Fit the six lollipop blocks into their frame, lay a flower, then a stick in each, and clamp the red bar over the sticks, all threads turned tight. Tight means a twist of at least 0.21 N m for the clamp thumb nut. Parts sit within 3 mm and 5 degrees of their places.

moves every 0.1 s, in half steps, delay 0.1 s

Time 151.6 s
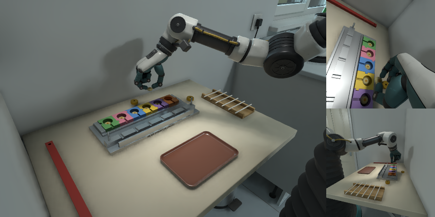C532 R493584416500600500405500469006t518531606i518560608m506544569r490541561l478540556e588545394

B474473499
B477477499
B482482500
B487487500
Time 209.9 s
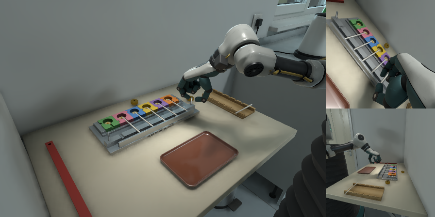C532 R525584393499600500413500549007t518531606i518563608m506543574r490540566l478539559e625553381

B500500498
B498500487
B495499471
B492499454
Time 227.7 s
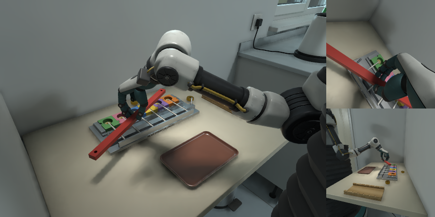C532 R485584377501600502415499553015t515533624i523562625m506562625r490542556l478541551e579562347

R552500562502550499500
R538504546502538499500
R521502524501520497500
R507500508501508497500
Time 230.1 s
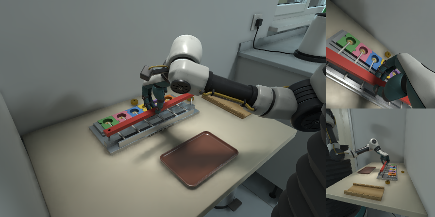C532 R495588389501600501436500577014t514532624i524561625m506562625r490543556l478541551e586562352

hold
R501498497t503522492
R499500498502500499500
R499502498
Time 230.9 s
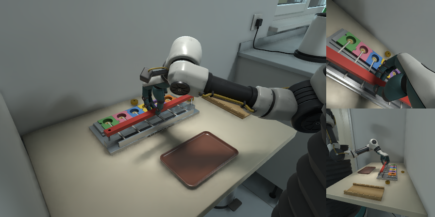C532 R495589389502600502436500577014t514532624i524561625m506562625r490543556l478541551e586562352

R508504506496504506500t504523492
R508504506496504506500
R505506502497502503500
R503506501
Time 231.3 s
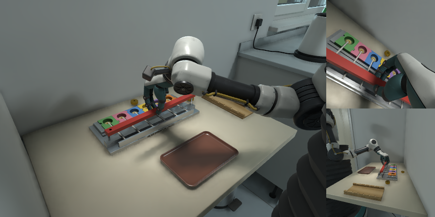C532 R496589389499600500438499578014t515532624i524561625m506562625r490543556l478541551e588561354

R501508502498500501500
hold
R501510502498498501500
hold
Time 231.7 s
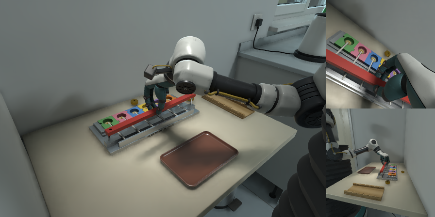C532 R496589390497600499437499578014t515532624i524561625m506562624r490543556l478541551e589561356

R503512501498500501500
R502512499
R504512499500502500500
R504514499
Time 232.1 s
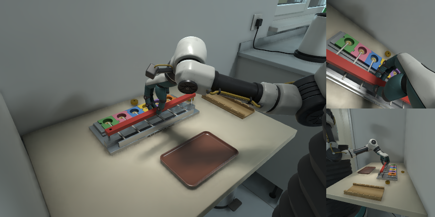C532 R496589390496600498437499578014t515532624i524561625m506562624r490543556l478541551e590560356

R502514499497502499500
hold
R502514499499500498500t505523492i497488496m500490497
hold
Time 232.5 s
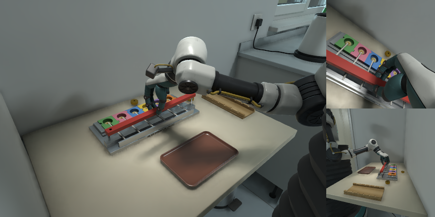C532 R496589390495600497437499578014t515532624i524561625m506562624r490543556l478541551e590560356

hold
R504514499497504499500
R504514501496506499500
hold
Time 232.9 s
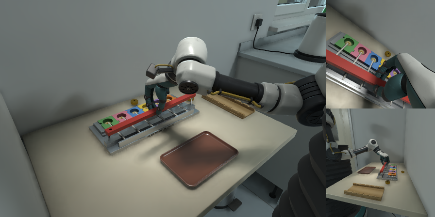C532 R496589390495600497438499578014t515532624i523561625m507562625r490543556l478541551e591560357

hold
R506516498497504499500
R506516498496508499500
hold
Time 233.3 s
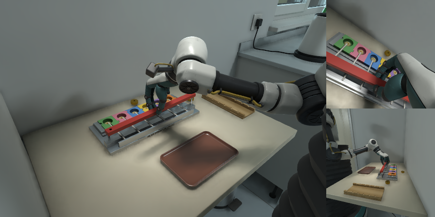C532 R496589390494600496440500580014t515532624i523561625m507562625r490543556l478541551e591560357

R504518499
R504518499497500499500
R504520499
R504520501497500499500
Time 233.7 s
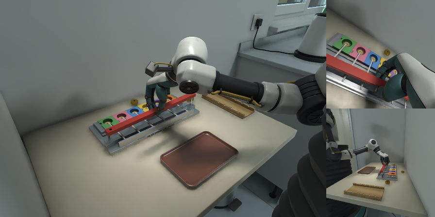C532 R496589390493600494441500580014t515532624i523561625m507562625r490543556l478541551e591560358

R503522501497500499500
Rt502524491i499490496m499489495
R502520499497500499500
hold
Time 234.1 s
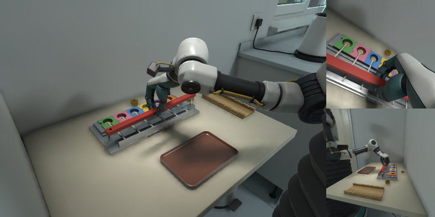C532 R496590390492599494440500580014t515532624i524560625m507562624r490543556l478541551e592560358

R502518499
R503518497499504498500
R507518495499506498500t503524491m499491497
hold
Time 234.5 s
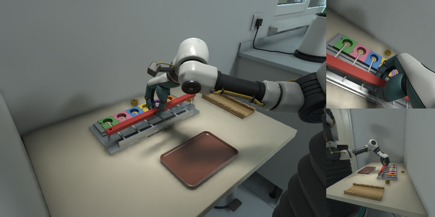C532 R496590390491599493441500581014t515532624i524560625m507562624r490543556l478541551e592560358

R503518497497500499500
R504520499
R504520499
hold
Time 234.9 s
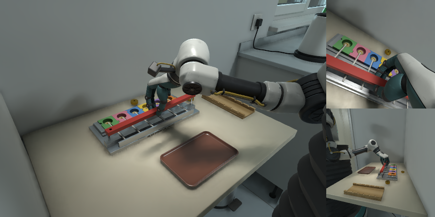C532 R496590390490599493441500581014t515532624i524561625m507563625r490543556l478541551e593560358

hold
R502508499499500498500
R501496497500500500500
R499488496502500499500
R496482495504498499500
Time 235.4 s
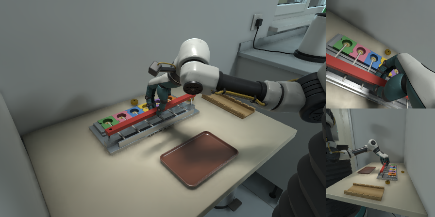C532 R496590390490599493441500581015t515532624i524561625m507563625r490543556l478541551e593560359

R493478492506498498500m499488495
R495482491506498498500
R497490492
hold
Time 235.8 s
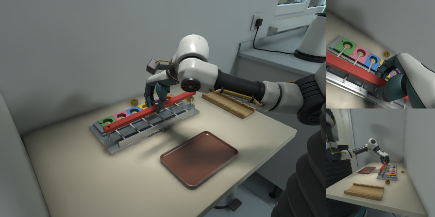C532 R496587389492600496440498580015t515532624i524561625m506563625r490543556l478541551e591560356

hold
hold
R500498500500502500500
R500500500500504500500
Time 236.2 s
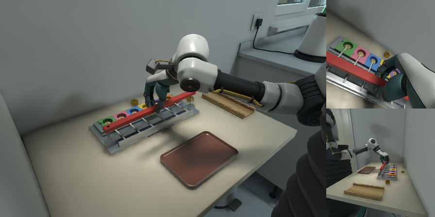C532 R495587389492600496440498580015t515532624i524561625m506563625r490543556l478541551e591560357

R502502499
R501502497500502500500
R501500497
hold
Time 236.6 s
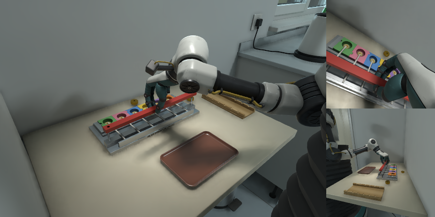C532 R496588389492600496442498581015t515532624i524561625m506563625r490543556l478541551e591561356

hold
R501498497501502497500
R501500496501504497500
hold
R499500496
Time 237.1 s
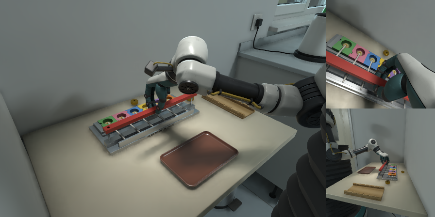C532 R496588389493600496443499582015t515532624i524561625m506563625r490543556l478541551e590561355

R499502498
hold
R499500498t501523492
hold
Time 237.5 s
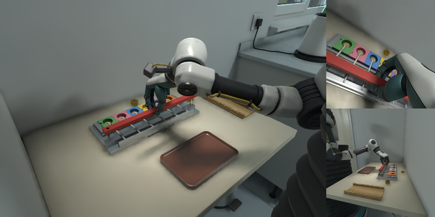C532 R496589389493600496443499582015t515532624i524561625m506562625r490543556l478541551e590561354

R499498498
R501498497
R501498497502500499500
R499498498
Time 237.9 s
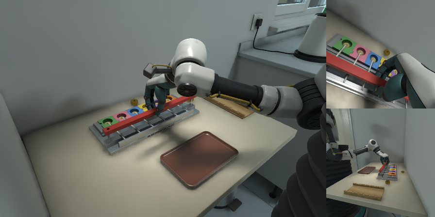C532 R496590389493600496443499582015t515532624i524561625m506563625r490543556l478541551e590561354

R499500498502500499500
R499500498501500497500
hold
R499498498
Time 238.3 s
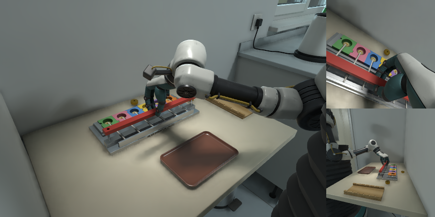C532 R496590389494600497443499582015t515532624i524561625m506563625r490543556l478541551e589561353

hold
hold
R501498497
R499500498501500502500
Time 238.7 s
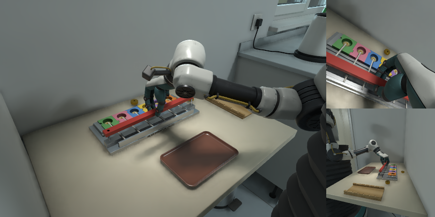C532 R495590389494600497443499582015t515532624i524561625m506563625r490543556l478541551e589562353

hold
R499500498499500503500
hold
R500500500
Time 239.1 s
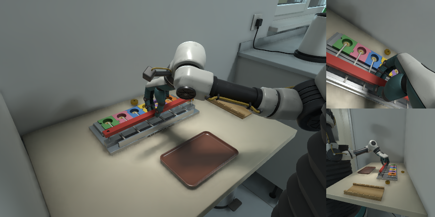C532 R495591389493600497443498582015t515532624i524561625m506563625r490543556l478541551e590561353

hold
R500498500499498503500
R499498498
hold
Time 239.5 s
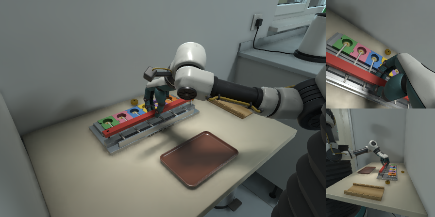C532 R495591389491600496442498582015t515532624i524561625m506562625r490543556l478541551e591561354

R501500497
R501500497498500501500
R501500497
R502498499499500503500
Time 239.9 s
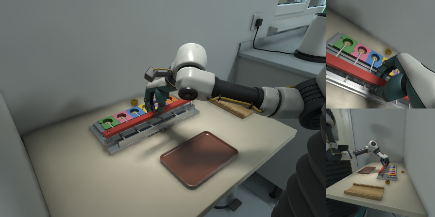C532 R495592389491599495442499582015t515532624i524561625m506562625r490543556l478541551e591561354

R502498499
hold
hold
R499508498
R499520496
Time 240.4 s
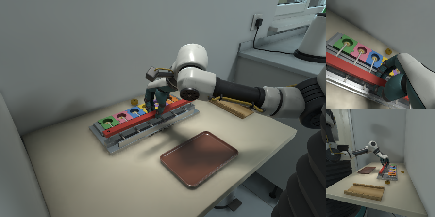C532 R495592389490599495442498582015t515532624i524561625m506562625r490543556l478541551e592561355

R501524496
R499520498
R499512498
hold
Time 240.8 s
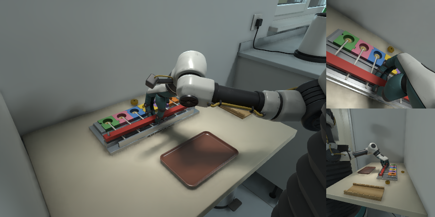C532 R495597389490599495443498582015t515532624i524561625m506562625r490543556l478541551e592562353

R501500497
hold
Rt502517494i498492497m500491496
Rt501506498i499497499m500497499
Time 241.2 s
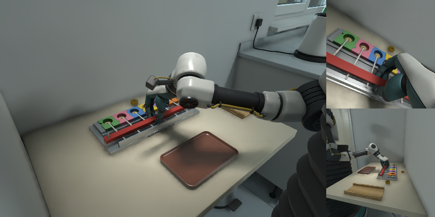C532 R495597389490599495442498582015t515532624i524561625m506562625r490543556l478541551e592562353

R499498498t500499500i500501500m500501500
R499496498t500497500i501503500m500503500
R499490498t500495500i501505500m500505500
R499476498t500486500i500514500m500514500r500498503l500500503
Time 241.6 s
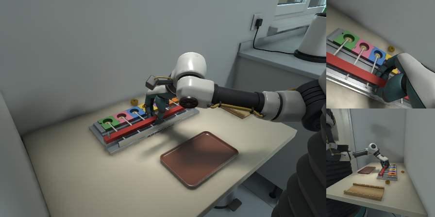C532 R495597389490599495443499582019t515530624i524564625m507565625r490543556l478541551e592562353

R496462501t500486500i499511500m500510500r500497504l500499503
R482456521503494497500t500492500r500498506l501498506
R465456544504484492500t500498500r500500504l500499503
R447460565507476489500t500501500r500500503l500500503
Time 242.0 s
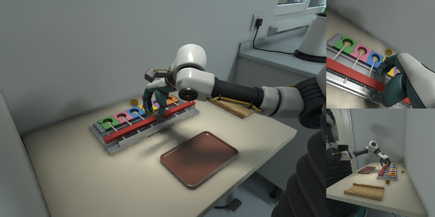C532 R493591392492600496440498580043t515517624i524575625m507576625r490540562l479540556e588559359

R437466575507474489500r500500502l500500502
R445474566506478492500r500500502
R460478548506484494500r500500502l500500502
R481486524506490498500r500500502
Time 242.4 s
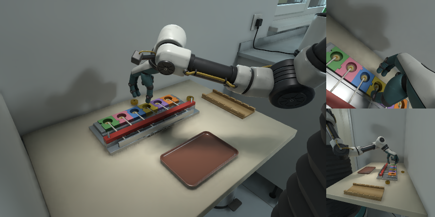C532 R482585407499600499428501569043t515518624i523576625m507576625r490540564l478540558e575553368

R496490506503496501500l501500501
hold
Rl501499500
R501498497 B500500499
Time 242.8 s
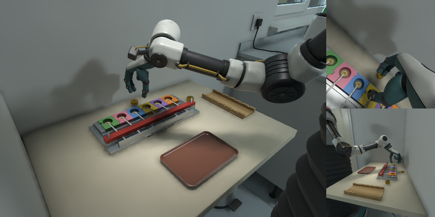C532 R481584409500600500426500567043t515518624i523576625m507576625r490540566l479540559e574552369

B497499490
B492496473
B486494455
B482492442
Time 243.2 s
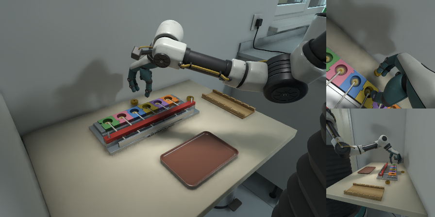C532 R488584414500600500429500570043t515518624i523576625m507576625r490540566l479539559e583552371

B480492436
B481492439
B484494450
B489495465
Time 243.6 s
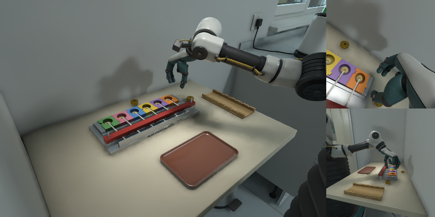C532 R522584433499600500442499582043t515518624i523576625m507576625r490540566l479539559e607552373

B495498484
hold
hold
hold
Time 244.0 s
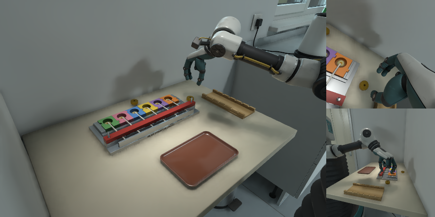C532 R531584436499600500446499584043t515518624i523576625m507576625r490540566l479539559e610552372

hold
hold
hold
hold
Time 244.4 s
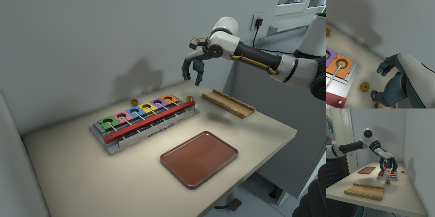C532 R530584436500600500446500584043t515518624i523576625m507576625r490540566l479539559e610552373

hold
hold
R498522497
R495548496
R497566495
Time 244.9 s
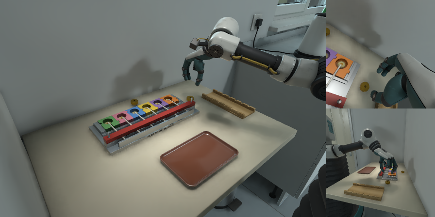C532 R530587436500600500446500584043t515518624i523576625m507576625r490540566l479539559e610553371

R498564497500500500500
R501542497
R501514497
hold
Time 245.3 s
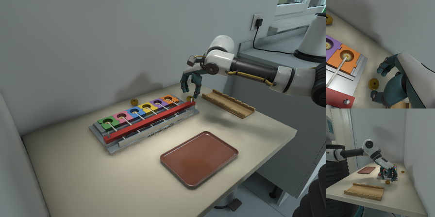C532 R529598436500600500446500584043t515518624i523576625m507576625r490540566l479539559e608555368

hold
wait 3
R502494499
hold
hold
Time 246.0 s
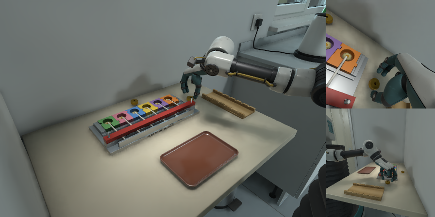C532 R530598436500600500446500584043t515518624i523576625m507576625r490540566l479539559e609555368

hold
R501516497t500505500i500496500m500495500
R501534497
R499528496i500496500m500495500
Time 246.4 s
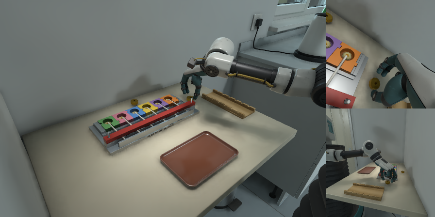C532 R530602436500600500446500584036t515522624i523573625m507572625r490540566l479539559e608555367

Rt500504500i500496500m500495500
Rm500495500
Rt500504500i500496500m500495500
Rt500504500i500496500m500495500
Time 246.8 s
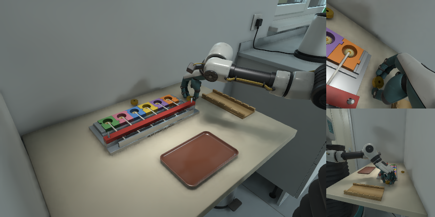C532 R530603436500600500446500584028t515525624i523568625m507567625r490540566l479539559e608555367

Rt500499500m500499500
Ri500496501
Ri500496500
Ri500495500
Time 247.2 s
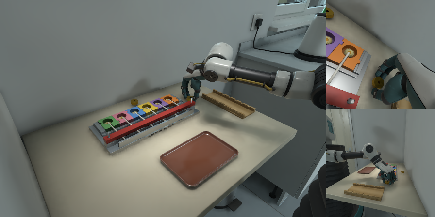C532 R530603436500600500446500584027t515523625i524564626m507566626r490540566l479539559e608555367

R502494499t500506499i500498499m500497499
R502474499t501512498i499497499m499495498r500500497l500501498
R501450497500498500500t501513497l500500497
R498432494500488500500t501513497i499494498m500494498r500500497
